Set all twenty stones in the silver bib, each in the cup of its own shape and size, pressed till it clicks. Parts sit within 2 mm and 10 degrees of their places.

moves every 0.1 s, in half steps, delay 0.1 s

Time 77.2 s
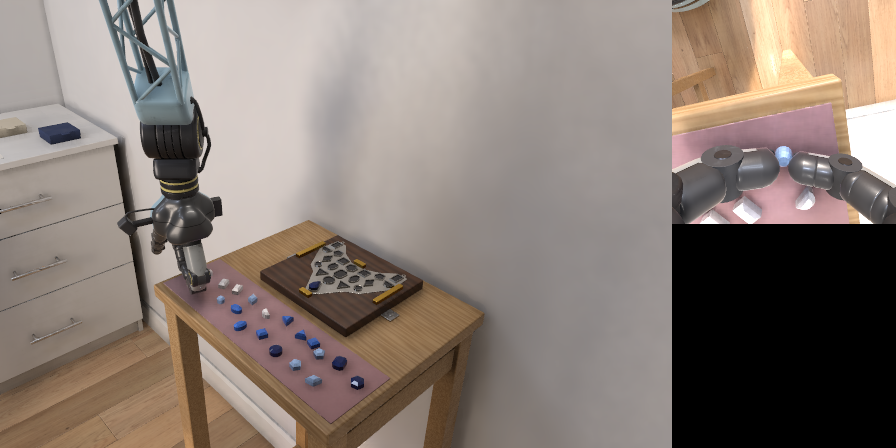C529 R438638444500600500451500587005t500485658i530623659m500513660r470623659e440472382

Rt500500499i500500499m500498499r500500499
Ri500499501m500498498r500499501
Ri500499501r500499501
hold
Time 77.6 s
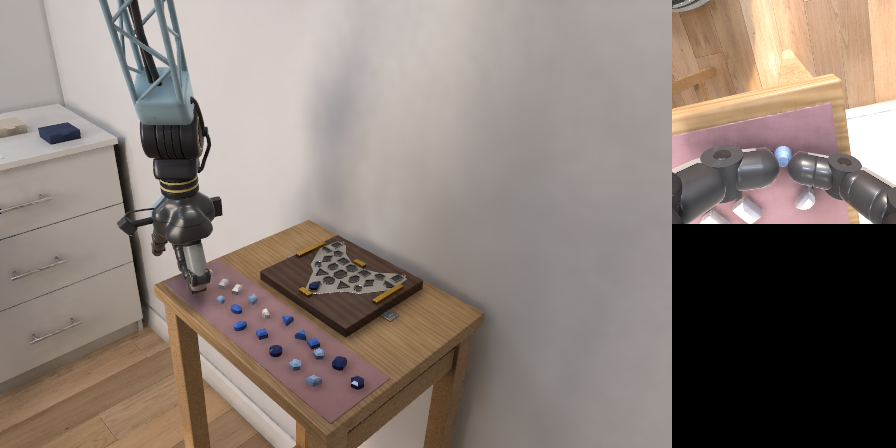C529 R438638444500600500451500587005t500484658i530620662m500513660r470620662e440471382

hold
R503492500i500499500r500499501
R506482499e511490488
R520470503500502500500
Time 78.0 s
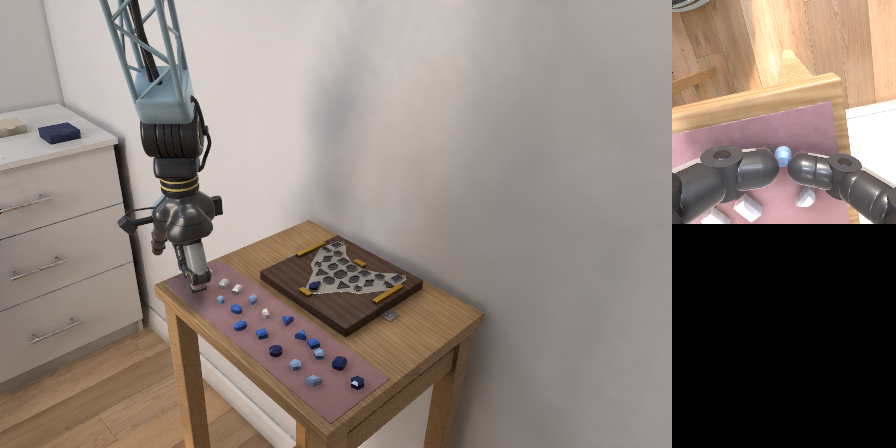C529 R439637444500600500451500587005t500484658i530619662m500513660r470620661e440470381

R541464509500508500500i500497503
R574472518500512500500
R603484523500516500500
R621494526499520502500i500501499
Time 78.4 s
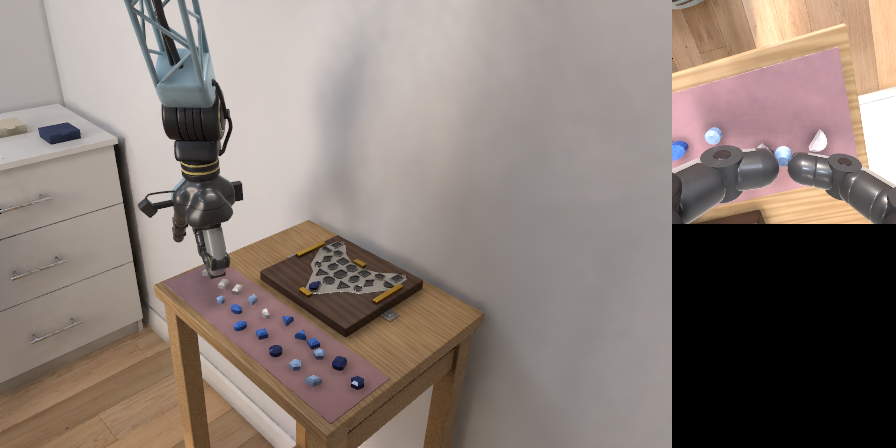C529 R450631447501600500457500590005t500484658i530617663m500513660r470620662e445469378

R625496527500522500500
R625498527500520500500
R622498527500520500500
R612498524501518498500
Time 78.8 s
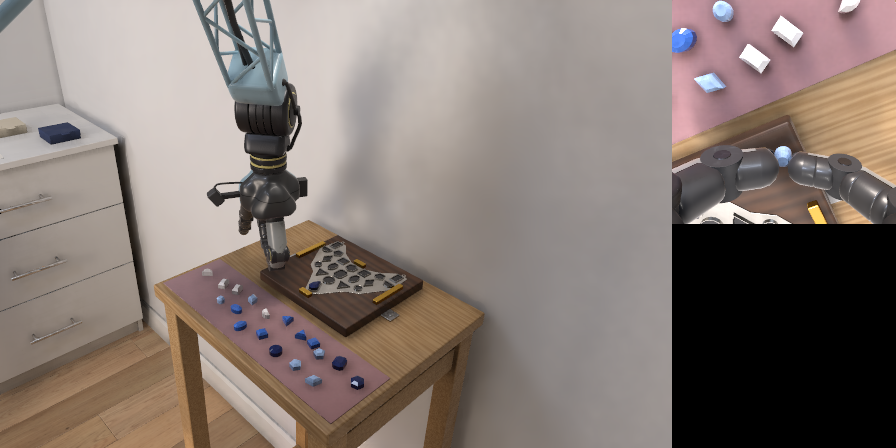C529 R476631453500600499471501596005t500484658i530616665m500513660r470620662e457475376

R596498522501516498500
R562498514503510500500
R532500507
R510498503501502498500
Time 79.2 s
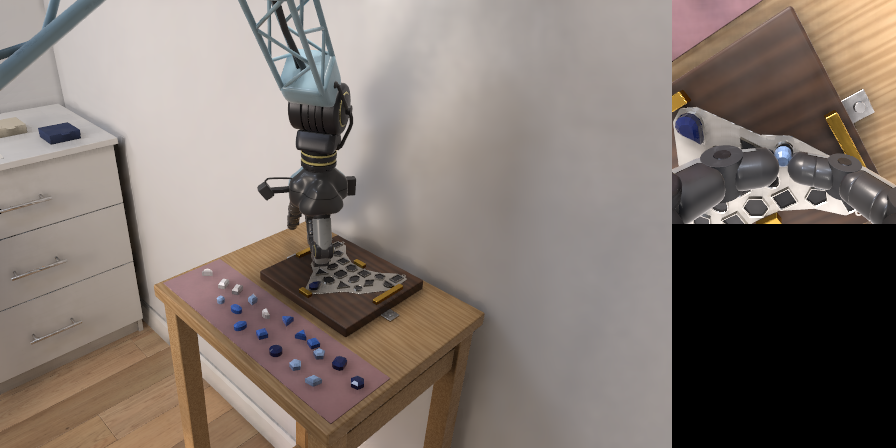C529 R494631457499600500480500598005t500484658i530616665m500513660r470620662e466482376

R502498501
hold
hold
R498502499
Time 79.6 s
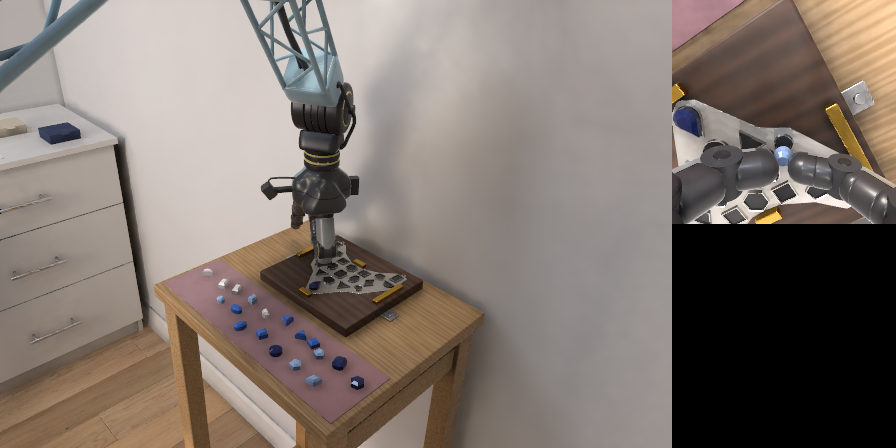C529 R495630457500600500481500598005t500484658i530616665m500513660r470620662e466483376

R496508499
R496510499
R498510499
R500510500
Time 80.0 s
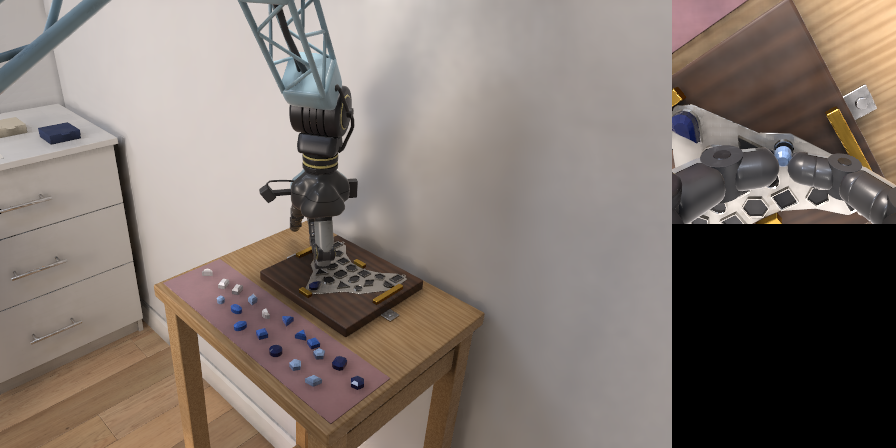C529 R494632457500600500481500598005t500484658i530616665m500513660r470620662e466483377

R500508500i500503498m500499500
R500504500i500501499
Rt500499500i500499500m500501500
Ri500499501
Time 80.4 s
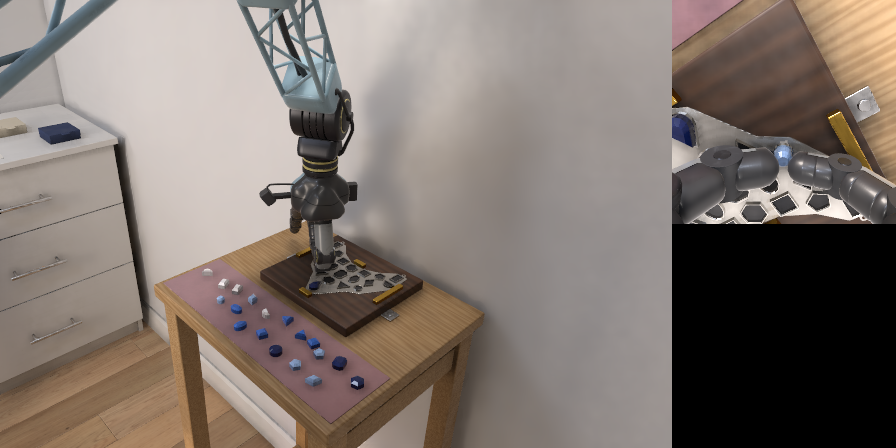C529 R494633457500600500481500598005t500484658i530617664m500513660r470620662e467484377

Rt500498500m500502500
Ri500504497m500502500r500502498
Ri500505495r500504497
Ri500506495r500504496
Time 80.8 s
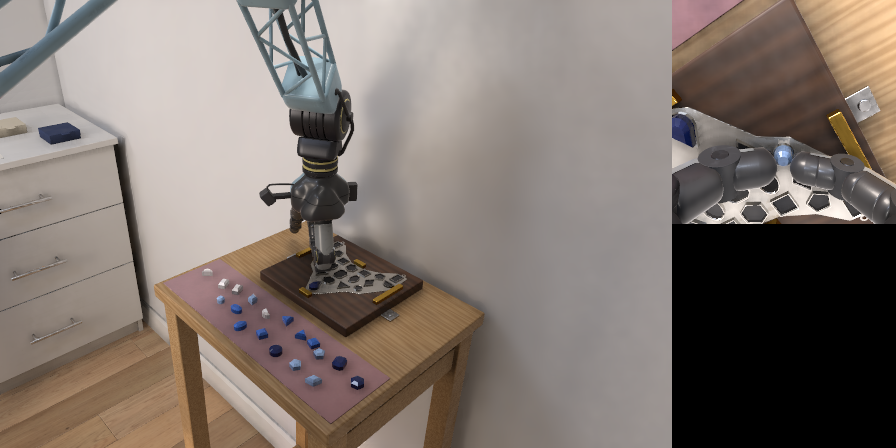C529 R494633457500600500481500598009t500483658i530618663m500515660r470619662e467484377

Ri500505496r500505496
hold
Ri500504496
hold
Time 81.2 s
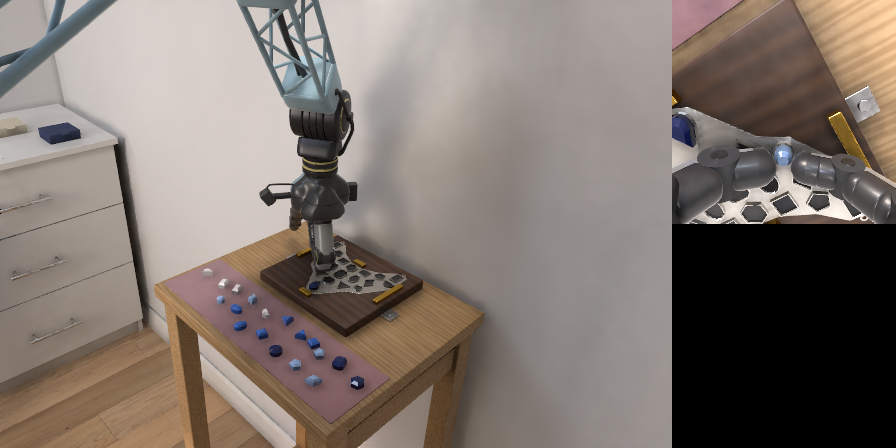C529 R494633457500600500481500598009t500482658i530622659m500515660r470624657e467484377

R500498500
R500494500t500502500m500498500
R500490500t500505500m500495500
R500490500
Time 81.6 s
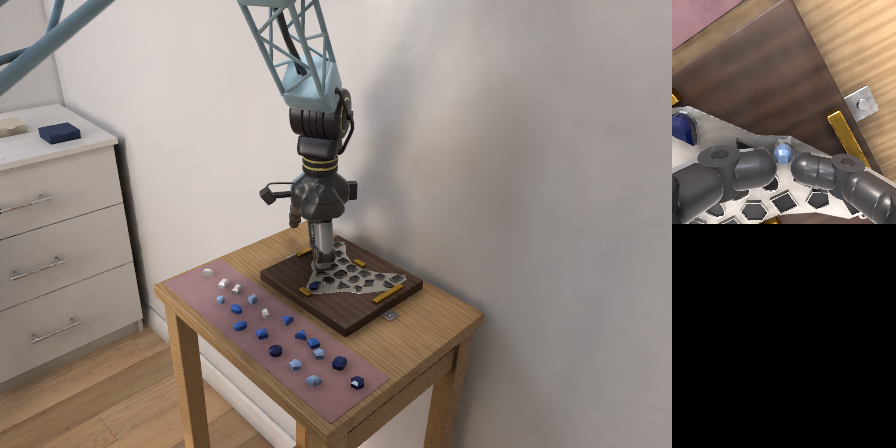C529 R494632457500600500481500598006t500484658i530624657m500514660r470625657e466483377

R500494500t500505500m500495500
Rt500504500m500495500
R500504500t500504500
R500510500t500500499i500499501m500498499r500499501
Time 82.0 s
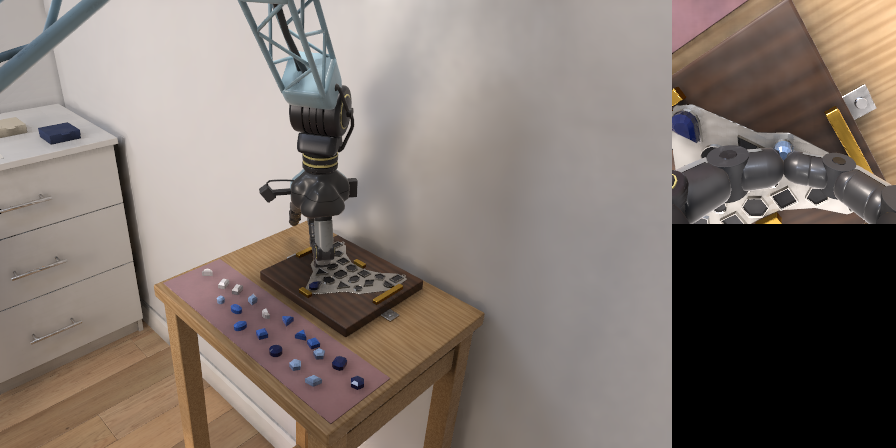C529 R494631457500600500481500598000t500488658i530624657m500509660r470625657e466483377

R500518500t500501499i500496503m500497498r500496503
R500524500i500494505r500496504
R500528500r500495504
R501530498i500496503r500495504
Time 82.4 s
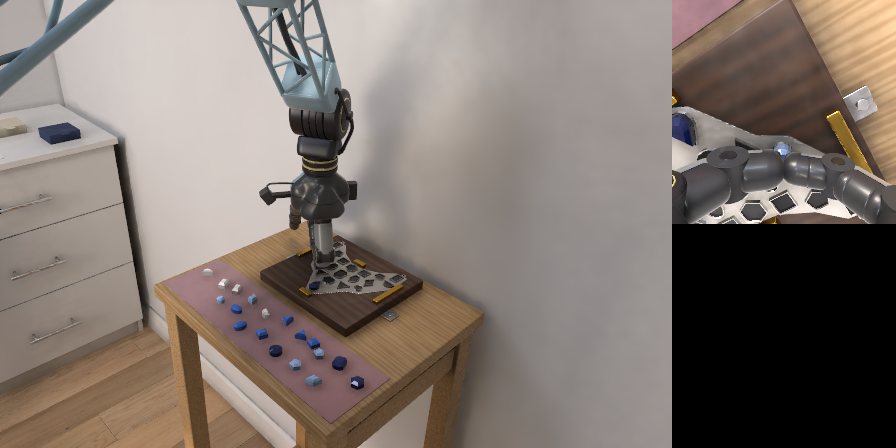C529 R494633457500600500481500598000t500488656i530620660m500508658r470621660e467484377

R501530498i500497503r500497503
Ri500497502r500497502
hold
hold
R501520498
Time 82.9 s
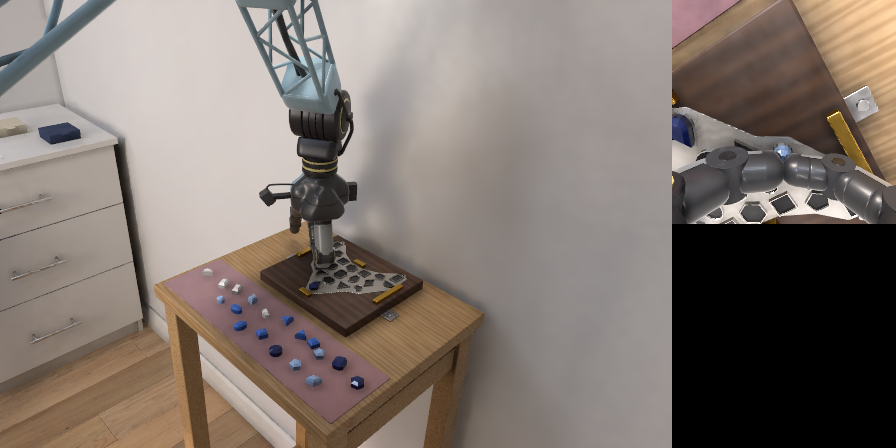C529 R494633457500600501481500598000t500488655i530615664m500508657r470616664e467485378

R498512499t500501502m500498502
R494500498t500499502i500502499m500500502r500502499
R482488497t500495502i500506496m500505502r500506495
R454488495500504500500t500493502i500508494m500509502r500508493
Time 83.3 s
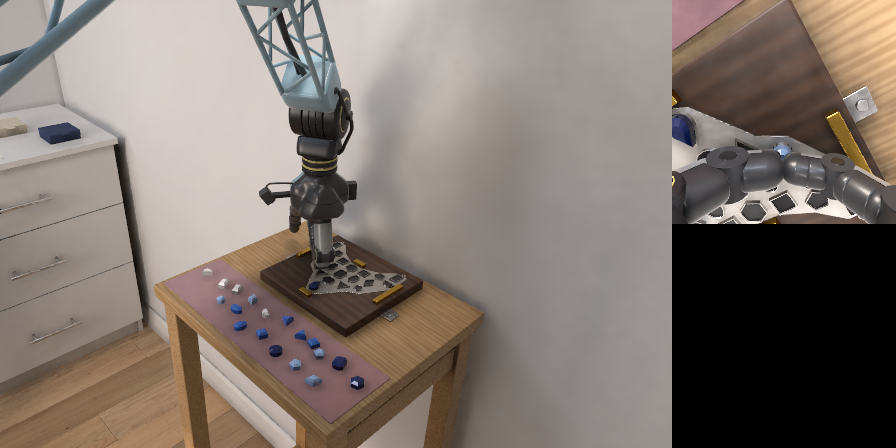C529 R494633457500600500481500598000t500488657i530617663m500508659r470617663e466484377

R424490495500508500500i500507495r500507494
R396496495500508500500
R382498494500510500500t500498500m500502500
R374500490500512500500
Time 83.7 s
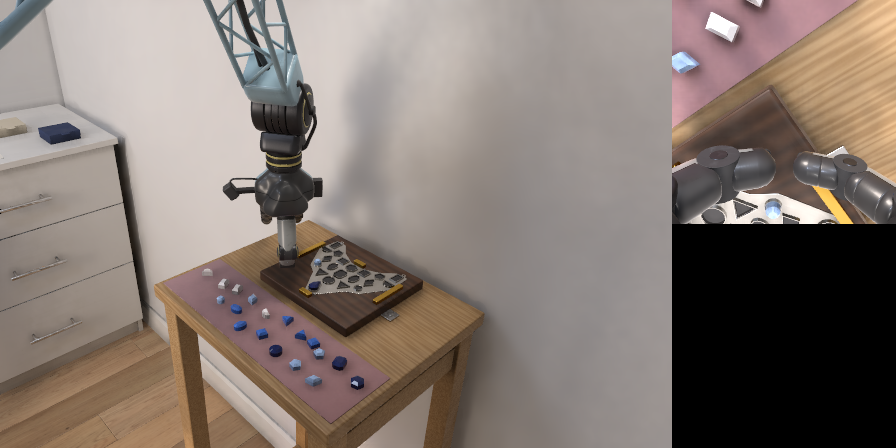C529 R476631456500600500486500599011t500482658i530624657m500517660r470625657e458478378

R374502490499510502500
R386512492499510502500
R405520493500508500500
R435520496500504500500
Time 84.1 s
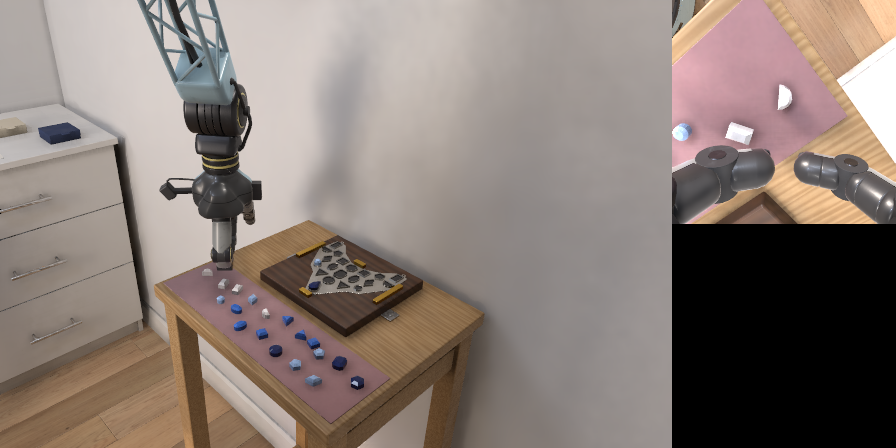C529 R451633454500600500495500600012t500481658i530624658m500517660r470625656e443473382

R467514498500502500500
R491506498499502502500
hold
hold
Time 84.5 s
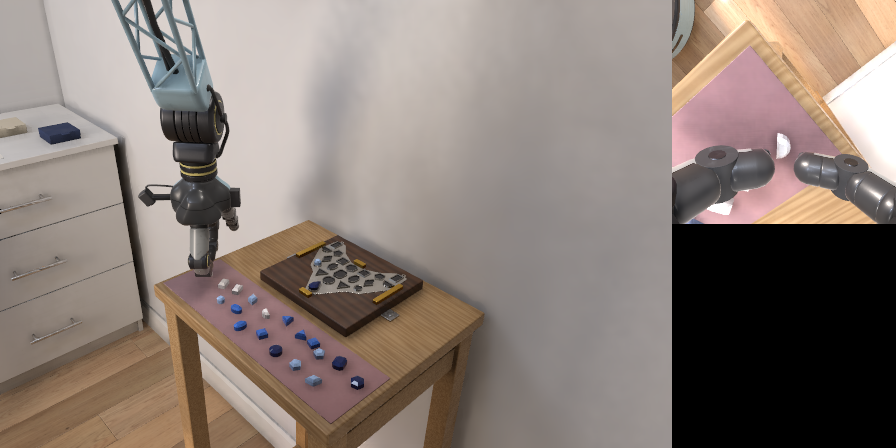C529 R444635453500600500496500600012t500481658i530624658m500517660r470625656e437473384

R500500500
R500502500
R500506500
R498510499
R498514499
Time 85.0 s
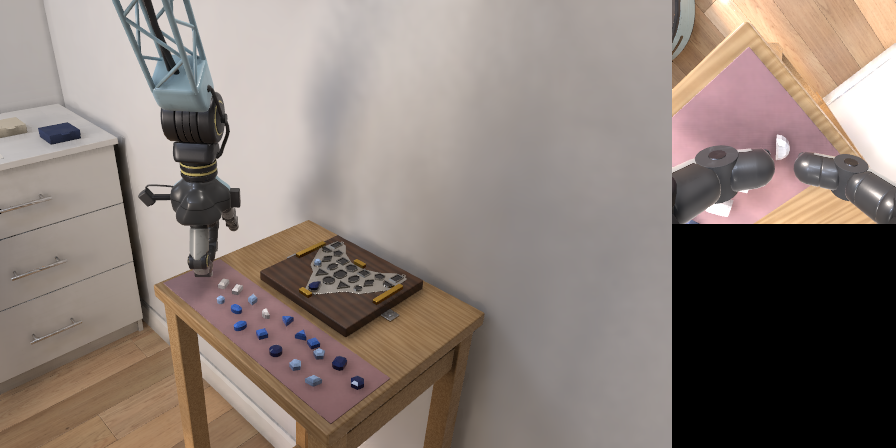C529 R444636454500600500496500600012t500481658i530624658m500517660r470625656e438473384

R500514500t500502500m500498500
R500512500t500501500m500498499r500499501
R500506500t500502500i500499501m500498499r500496504
R500502500t500502500i500501499m500498500r500500501
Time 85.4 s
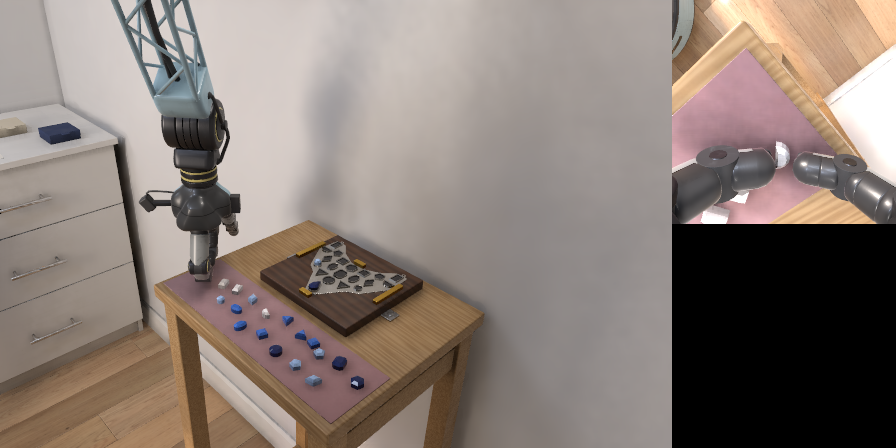C529 R444639453500600500496500600010t500482657i530624658m500516660r470625657e438475386

Rt500501500i500499500m500498500r500498502
Ri500502498m500499500r500501499
Rt500503500i500502498m500497500
Rt500504500m500495500r500502498
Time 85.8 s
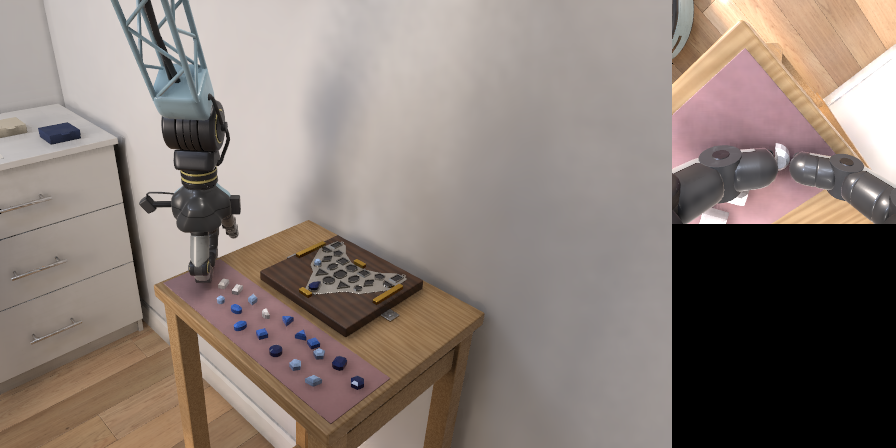C529 R444639454500600500496500600007t500483658i530620661m500514660r470623659e438475386

Rt500504500
Rt500501500m500499500
Ri500502498m500498499r500501499
Ri500501499r500499500
Ri500499500r500499501
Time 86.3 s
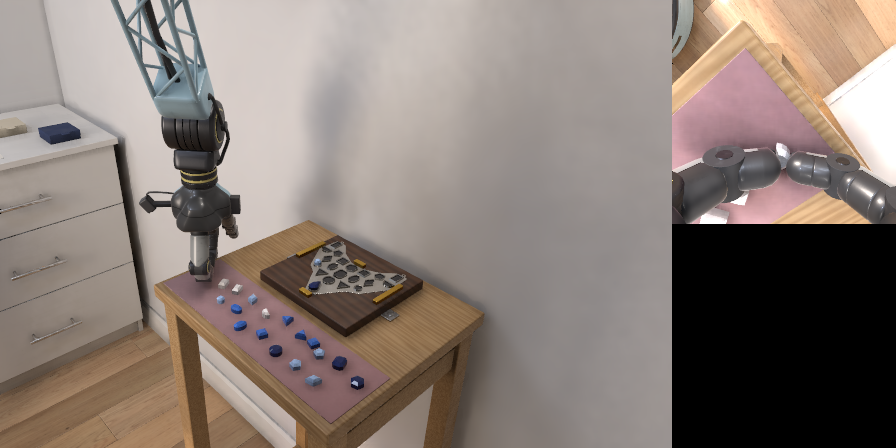C529 R444638454500600500496500600003t500485658i530621661m500512660r470622660e438475386

Rr500499500
hold
hold
R500492500500498500500i500504497r500497502
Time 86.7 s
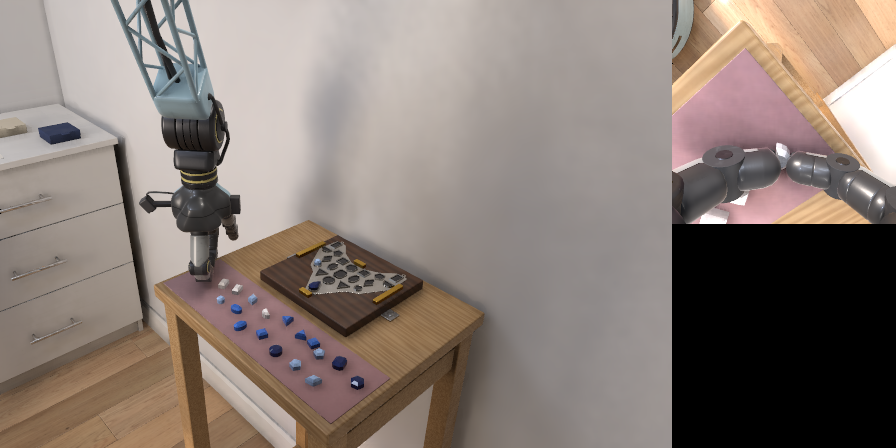C529 R444638454500600500496500600003t500485658i530615665m500512660r470619661e438475386

R503480500500496500500
R517466498500486500500
R536458495500472500500
R564464491500450500500
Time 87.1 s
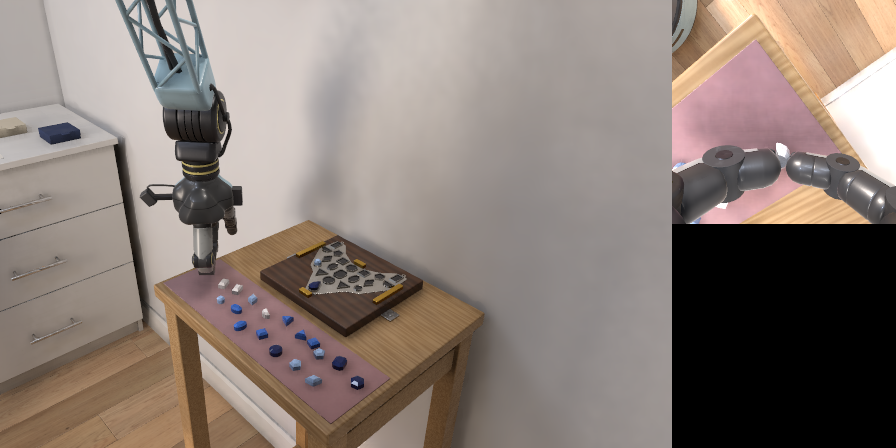C529 R446634453500600500489500599003t500485658i530619662m500512660r470616663e439473384

R586478489500432500500
R598492486500422500500
R601500486500418500500
R599500485498418499500
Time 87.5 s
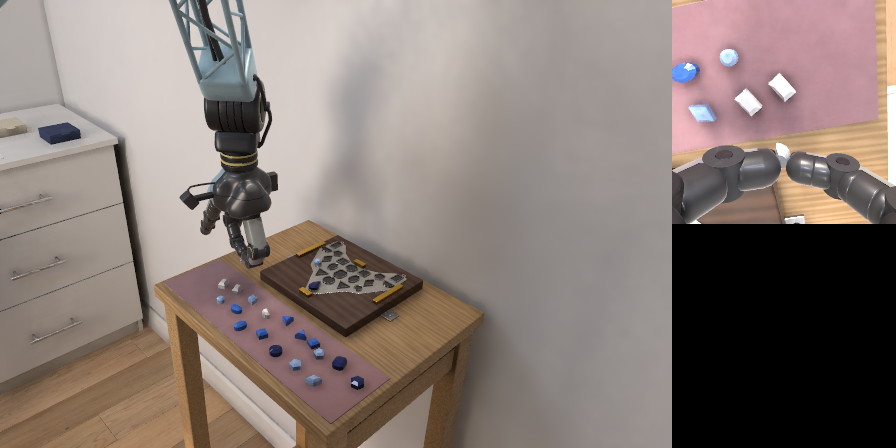C529 R464629451500600500441500581003t500485658i530619662m500512660r470616664e454472376

R599500485498420499500
R596500485500420500500
R598500486500422500500
R595500484500424500500
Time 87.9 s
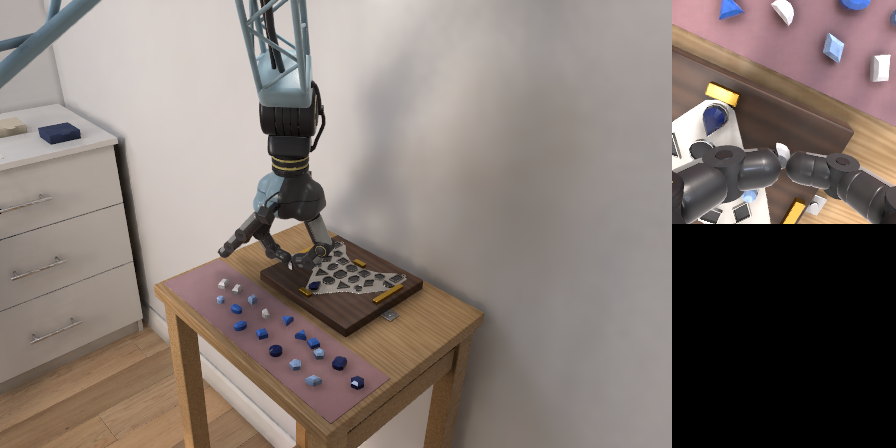C529 R485629448500600500406500533003t500485658i530619662m500512660r470616664e473478367

R592500484500426500500
R592500484500426500500
R592502484500426500500
R591502486500426500500
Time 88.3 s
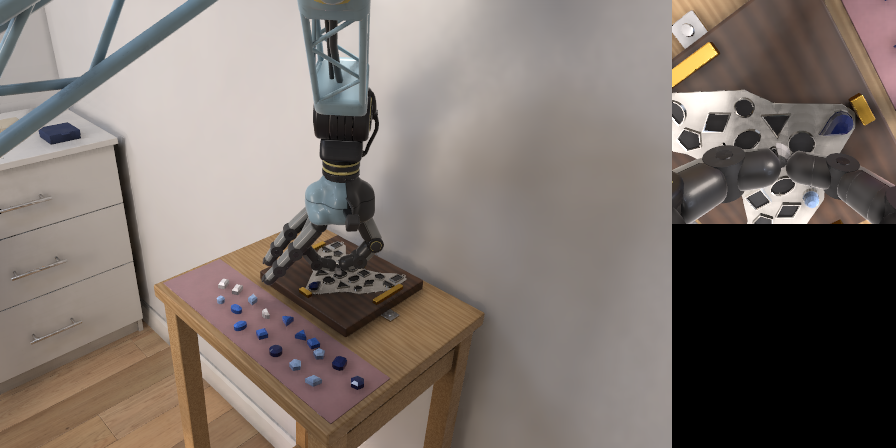C529 R507629444499600500404499471003t500485658i530619662m500512660r470616664e492488355

R586502485501430498500
R578504486501438498500
R553504490501458498500
R528506496500478500500
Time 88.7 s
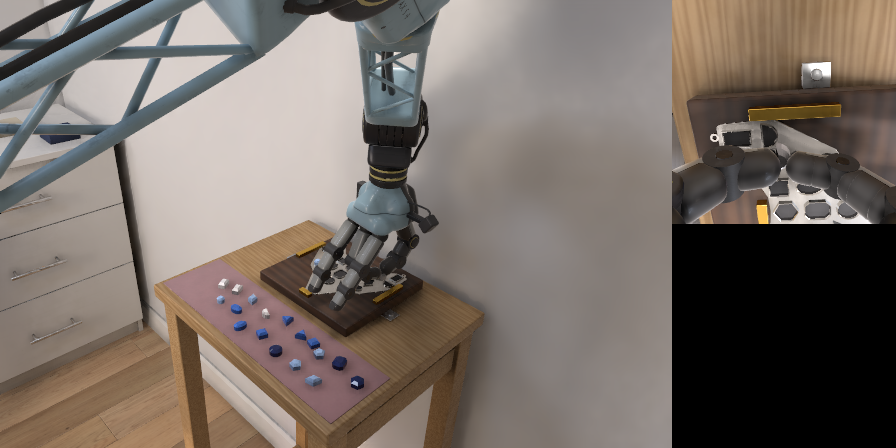C529 R522630442500600500425500434003t500485658i530619662m500512660r470616664e501494349

hold
hold
R500498500501500498500
hold
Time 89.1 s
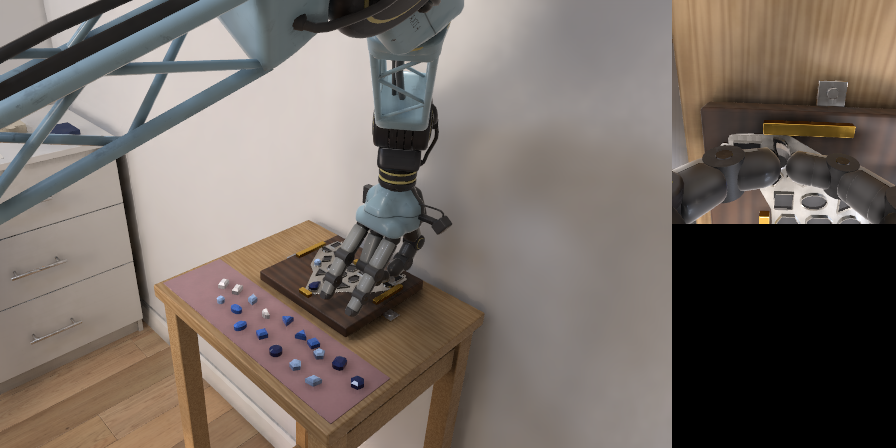C529 R524630441500600500429500430003t500485658i530619662m500512660r470616664e503496348

R500500500
R498504503500498500500
R496508505500496500500
R498508503
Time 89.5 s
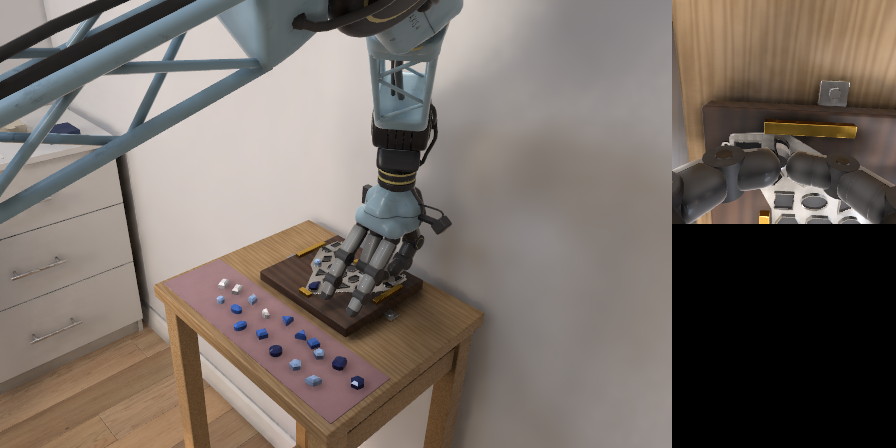C529 R524631442500600500430500429003t500485658i530619662m500512660r470616664e503497348

R500508500
R500508500
R500506500
R500504500m500499500
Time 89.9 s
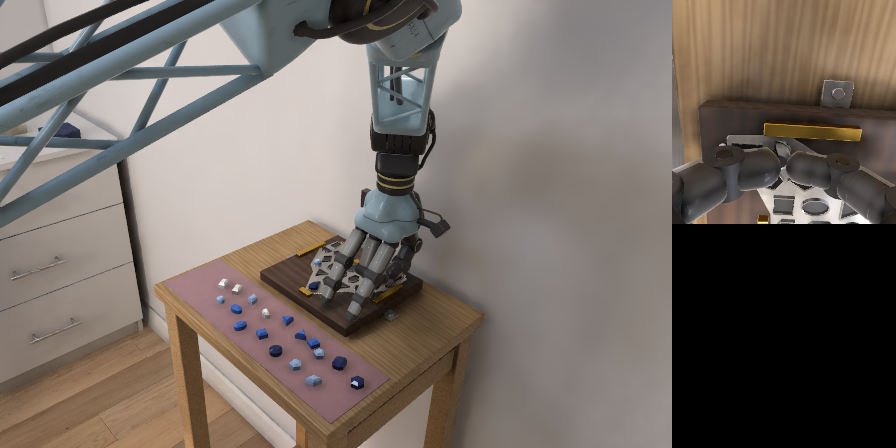C529 R524633442500600500430500428003t500485658i530619662m500512660r470616664e503498349

Rt500499500m500501500
R500500500
Rt500498500m500502500
Rt500499500i500502498m500502500r500503497
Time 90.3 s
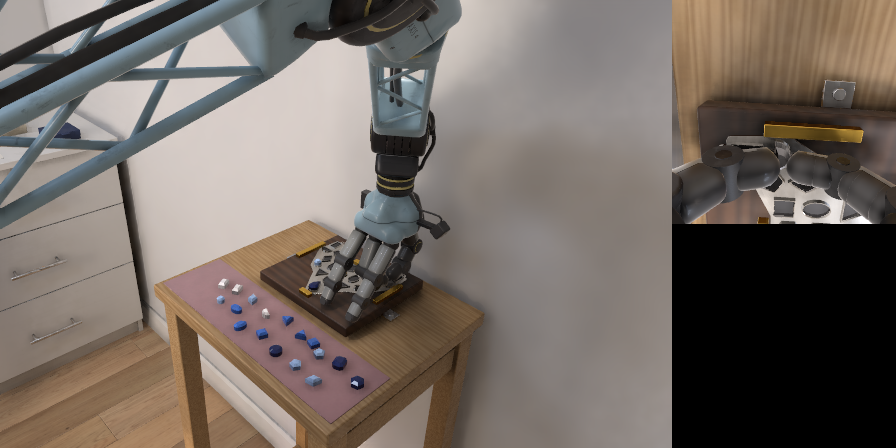C529 R524633442500600500430500429005t500484658i530619662m500513660r470616664e503498349

Ri500504497r500506496
Ri500504496r500507495
Ri500505496r500505496
Rr500502498
Ri500502498r500503497
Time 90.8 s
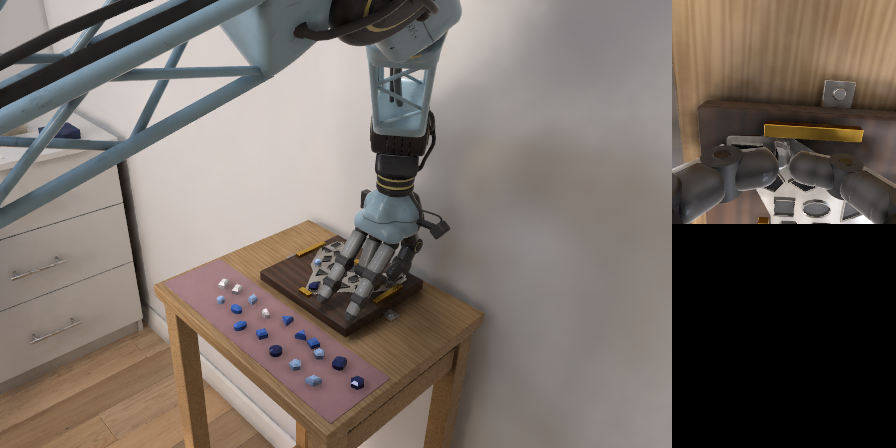C529 R524633442500600500430500429007t500484658i530622659m500514660r470623659e503498349

hold
R500496500
R502492501t500502500m500498500r500503497
R502490501t500505500m500494500
R500490500
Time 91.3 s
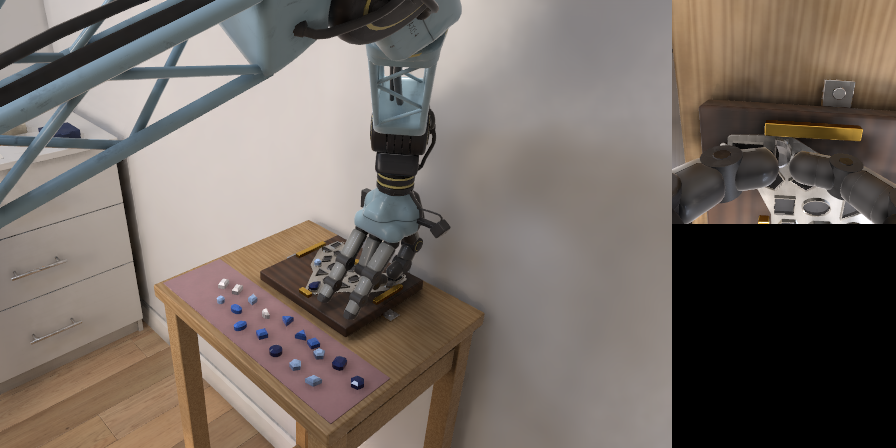C529 R524632442500600500430500429006t500484658i530624657m500514660r470622659e503498349

Rt500505500m500494500
R500498500t500500499m500499499
R500504500t500501499i500497502m500497498r500502498e506510499
R500510500t500501499i500495505m500497498r500501499
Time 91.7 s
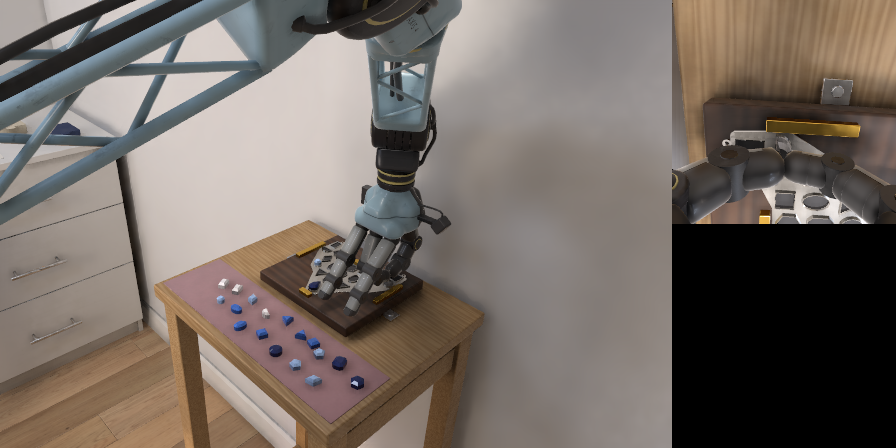C529 R524631442500600500430500429000t500488658i530624657m500509661r470621660e502497348

R500516500i500495504r500499500
R500522500i500495504
R500528500i500498501r500501499
R501530498
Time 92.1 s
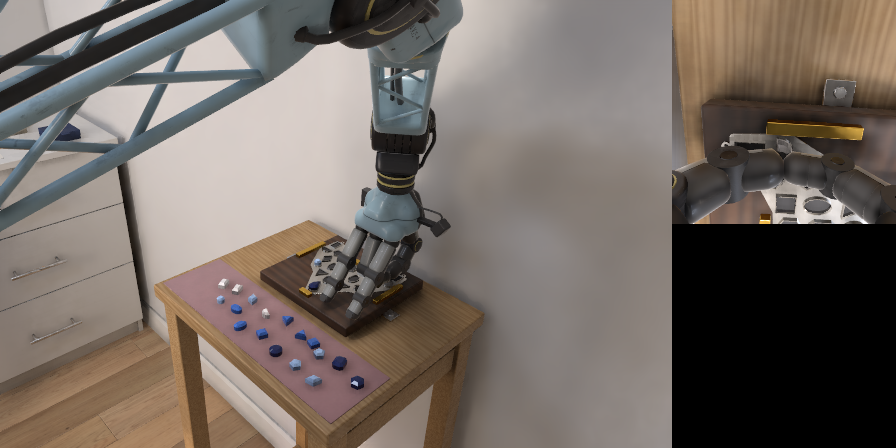C529 R524632442500600501430501429000t500489657i530617664m500508659r470616664e503499348

R500528497
hold
hold
R500520497
R500512497i500505496r500505496
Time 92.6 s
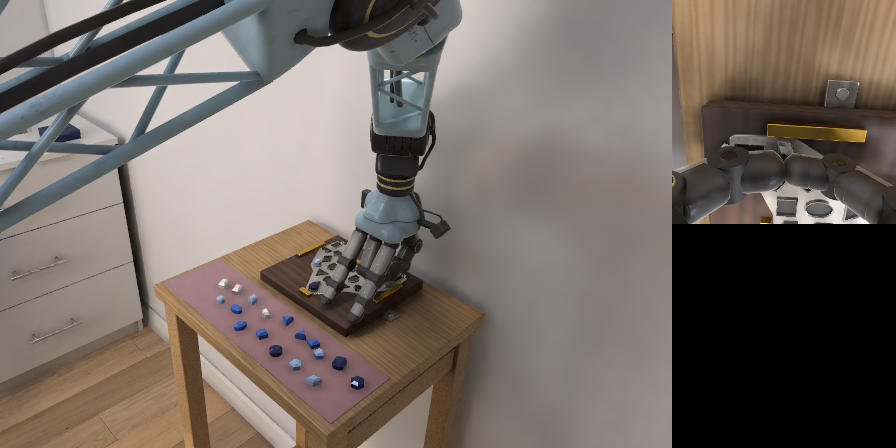C529 R524633443500600501430501429000t500489655i530614666m500509657r470616665e503499349

R495500494499498502500t500498502m500500502
R489490484499496502500t500494502i500505496m500506502r500505496
R473488462500492500500t500491502i500505496m500511502r500505495
R457490437500488500500t500492501i500505496m500510501r500505496
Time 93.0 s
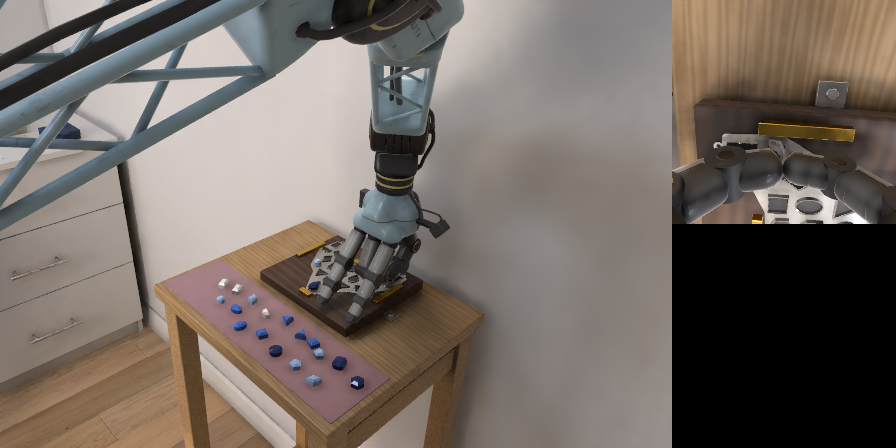C529 R523632440500600500431500427002t500485657i530615665m500511659r470620661e503498347

R441496415500484500500i500505496
R432500401500482500500i500505496
R428500396499480502500i500505496r500504496
R427502397499480502500i500505496e490448450
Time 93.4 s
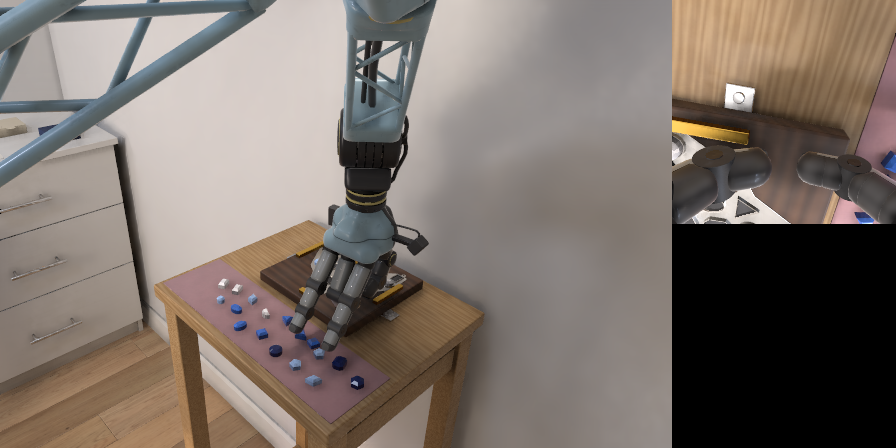C529 R510631422501600501441501419017t500479658i530621661m500519660r470622659e501485338

R434510408499482502500e490460460
R443518422499486502500r500504496e491472476
R463518447496490502500i500502498
R480514473
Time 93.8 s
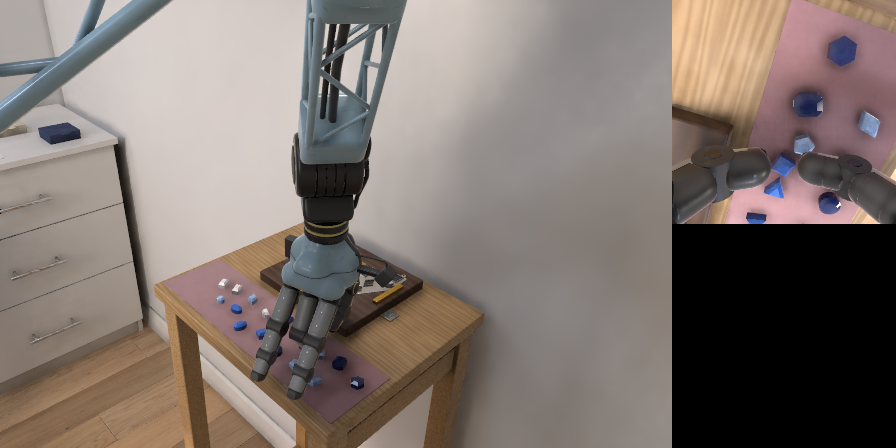C529 R497633403501600501451501413017t500479658i530623659m500519660r470621660e498475330

R494508491499498502500
hold
R500500500
hold
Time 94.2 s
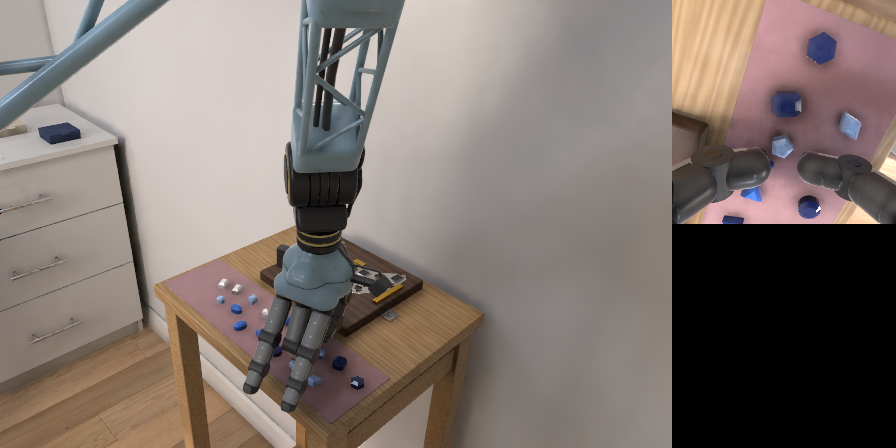C529 R495635401500600500452500412017t500479658i530623659m500519660r470621660e498474329

R500502500
R501506498
R501510498
R500514500
R500514500t500502500i500502498m500498500r500503497
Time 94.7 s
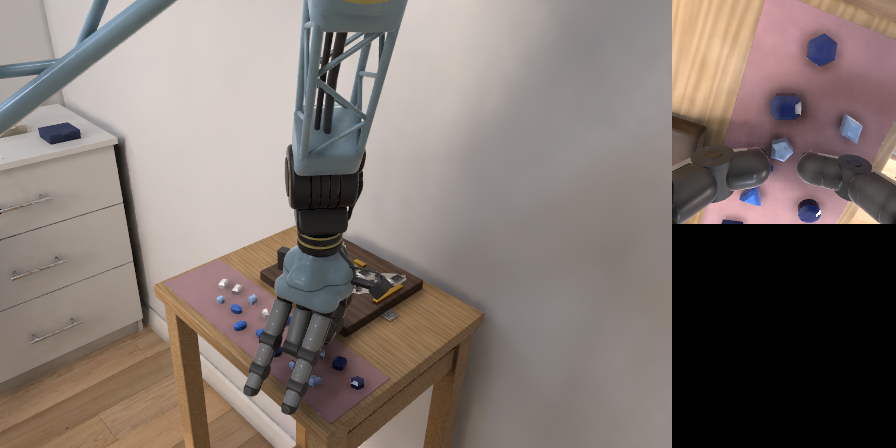C529 R496636401500600500452500412017t500479658i530623659m500519660r470621660e498475330

R500510500i500501499m500497499
R500506500i500499501r500501499
Rt500499500i500502498m500499500r500504496
Rt500501499i500501499m500498499r500503497
